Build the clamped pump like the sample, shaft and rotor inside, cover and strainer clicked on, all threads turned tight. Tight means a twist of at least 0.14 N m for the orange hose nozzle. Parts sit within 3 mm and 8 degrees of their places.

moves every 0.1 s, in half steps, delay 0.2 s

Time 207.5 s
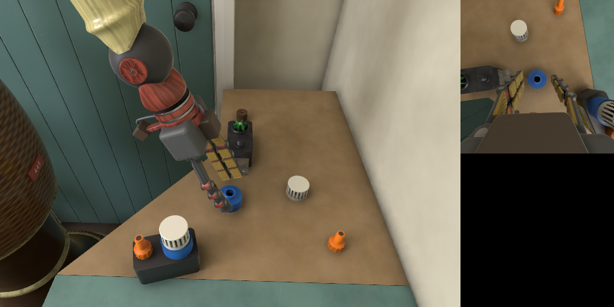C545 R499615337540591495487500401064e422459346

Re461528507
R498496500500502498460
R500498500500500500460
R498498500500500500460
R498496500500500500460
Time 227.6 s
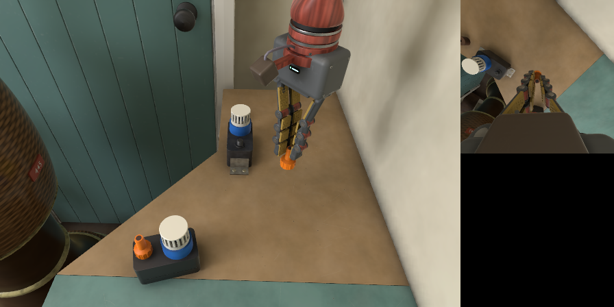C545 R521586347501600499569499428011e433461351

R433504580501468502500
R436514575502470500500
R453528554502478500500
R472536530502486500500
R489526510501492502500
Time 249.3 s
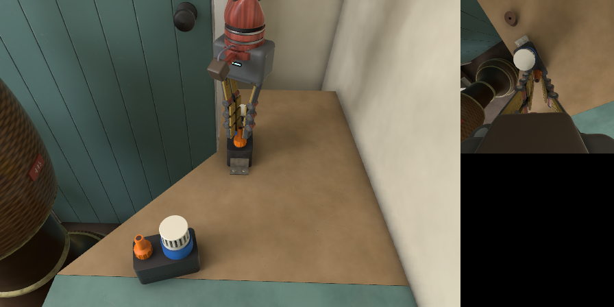C545 R506598365500600500596500473017e428459360

R498496500500390500500
R498496500502390500500
R498498500502390500500
R498498500500390500500
R498496500500396500483
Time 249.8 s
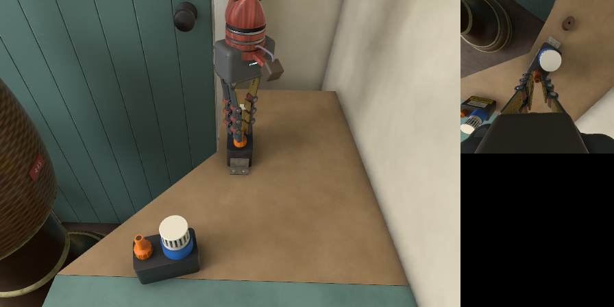C545 R506598365500600500573500569017e428459360

R499496498502426500500
R499496498502458500500
R497498497500482500500
hold
hold
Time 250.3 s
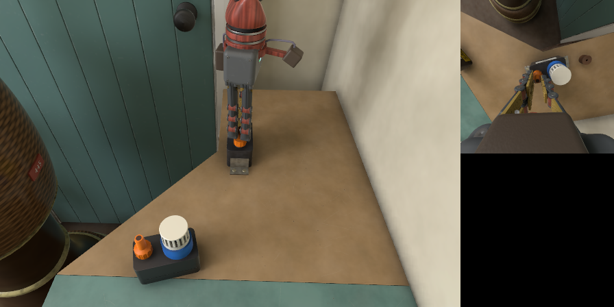C545 R506598365500600500522500598013e428459360

R497496497500500500500
hold
hold
R497496497500528500500
R497496497500558500500
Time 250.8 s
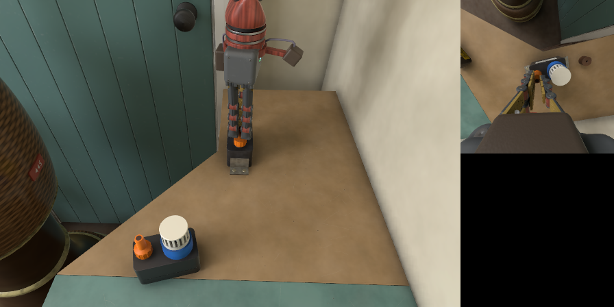C545 R506598365500600500521500598011e428459360

R497496497500584500500
R497496497498602500500
R497496497498610500500
R497496497500610500500
R497496497500610500500
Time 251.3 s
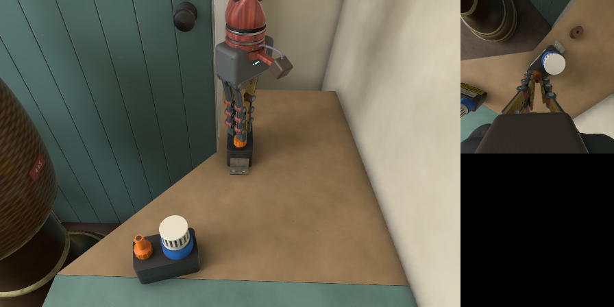C545 R506599365500600500585500553011e428459360

R498496500498610500500
R498496500498610500500
R498496500500610498500
R498496500500610498500
R499496498500610500500
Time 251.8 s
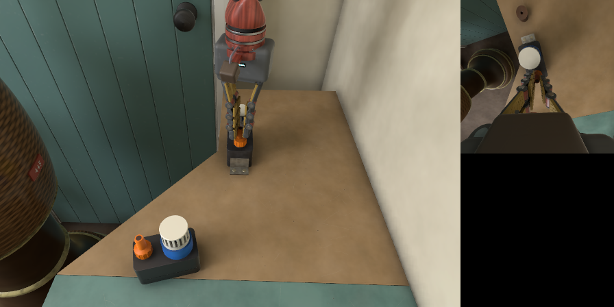C545 R506599365500600500589500455011e428459360

R500496498500610500500
R500496498499610498500
R500496498499610498500
R500496498499610498500
R500496498500610498500
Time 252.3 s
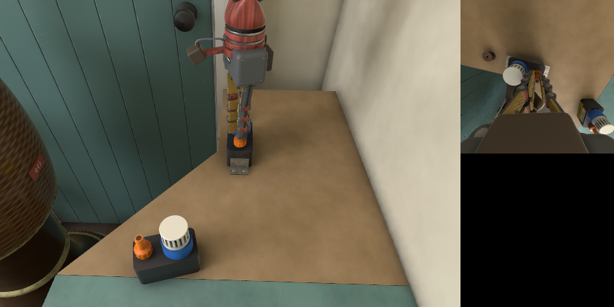C545 R506599365500600500496500400011e428459360

R500496498500610498500
R500496498499610498500
R500496498498610500500
R500496498500610498500
R501496496499610498500
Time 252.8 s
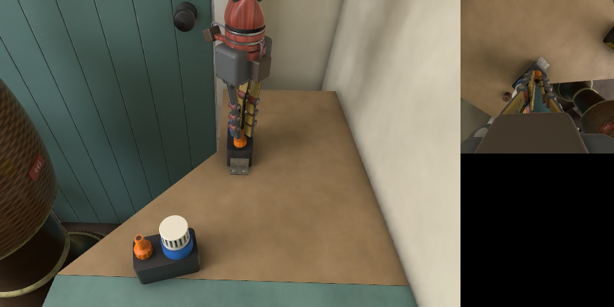C545 R506599365499600500412499452011e428459361

R501496496499610498500
R501496496499610498500
R501496496499610498500
R499496496499610498500
R499496496499610498500
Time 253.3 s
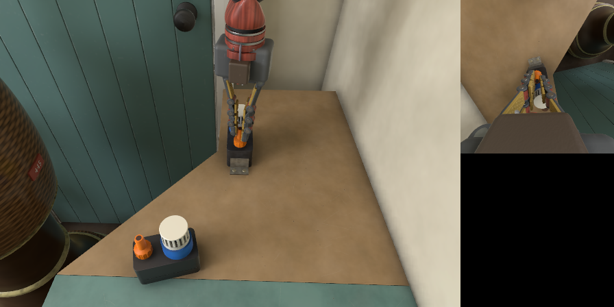C545 R506599366500600500409500542011e428459360

R499496496498604500510
R499496496498574500506
R499496496498542500500
R499496496499518498500
hold
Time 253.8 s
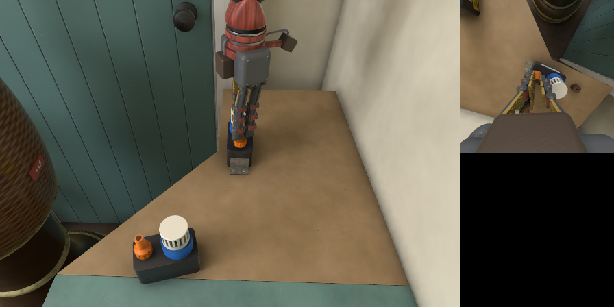C545 R506599366500600500464500593011e428459360

R499496496500500500500
hold
hold
hold
hold
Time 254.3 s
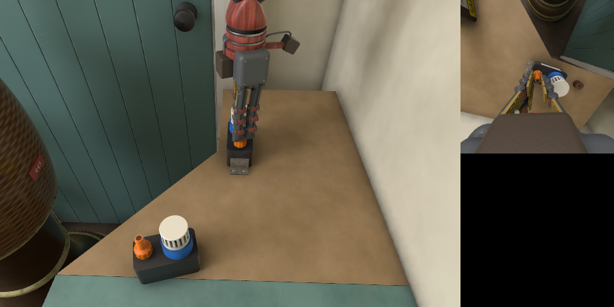C545 R506599365500600500467500594017e428459360

hold
R498496500500466500500
R499496498500430500500
R499498498500406500500
R497498497502396500500
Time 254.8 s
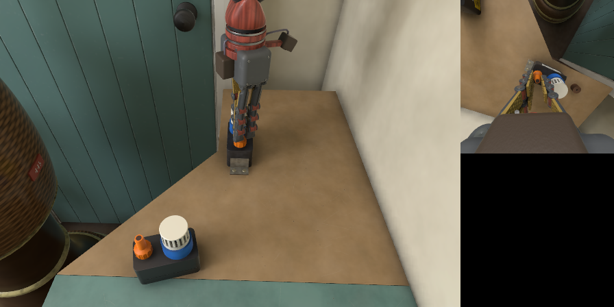C545 R506599365500600500437500577017e428459360

R497496497502392500500
R499496496502390500500
R499496496500390500500
R499498498500390500500
R498496500502388500500
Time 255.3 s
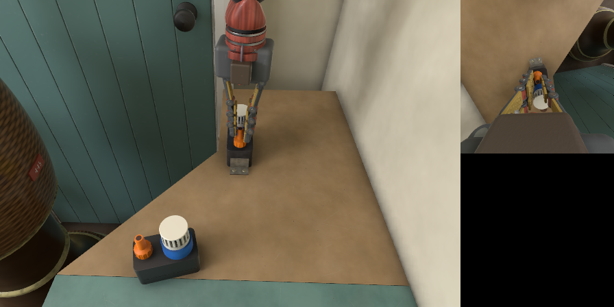C545 R506599365500600499401500486017e428459360

R498496500502388500500
R498496500500390500500
R496498499500390500500
R496498499502390500500
R496496499501390502500
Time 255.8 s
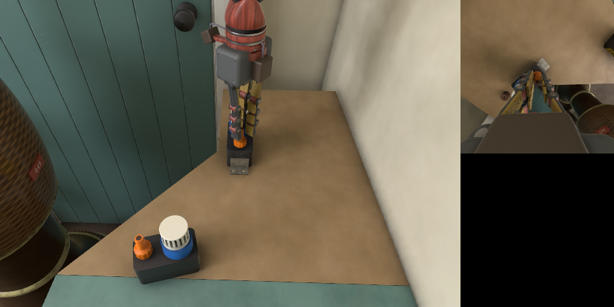C545 R506599365500600500453500412017e428459360

R497496497500390500500
R499496498500390500500
R497496497500390500500
R497496497502390500500
R499498498502390500500
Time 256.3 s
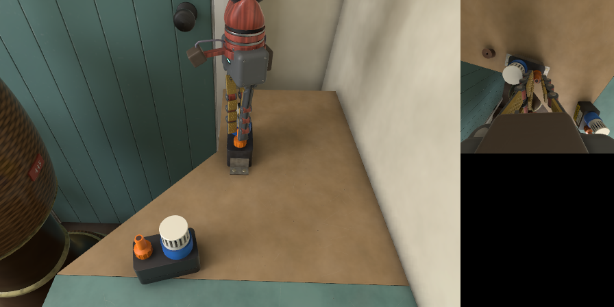C545 R506599365500600499552499414017e428459360

R500498498500390500500
R500496500500390500500
R498496500500390500500
R498496500502390500500
R498496500502390500500
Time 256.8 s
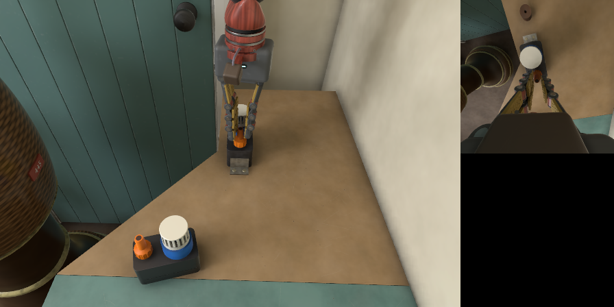C545 R506599365500600500599500511017e428459360

R498496500500390500500
R498498500500394500483
R498498500500424500500
R499496498500458500500
R499496498500482500500
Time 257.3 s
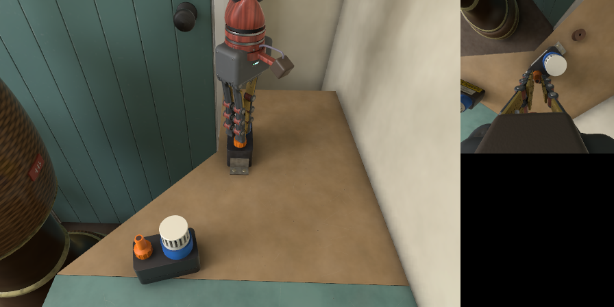C545 R506599365500600499556501583016e428459361

hold
hold
hold
hold
R497496497500534500500
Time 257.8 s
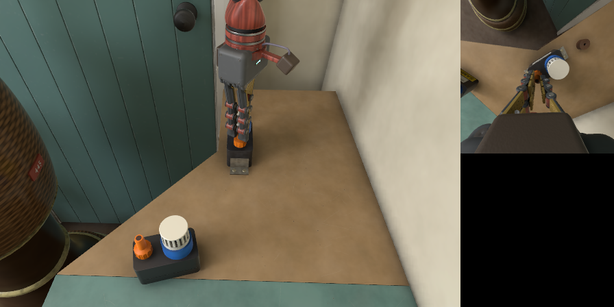C545 R506599365500600499552501585011e428459361

R497496497500572500500
R497496497500594500500
R497496497500604500500
R497496497500608500500
R499496498498610500500
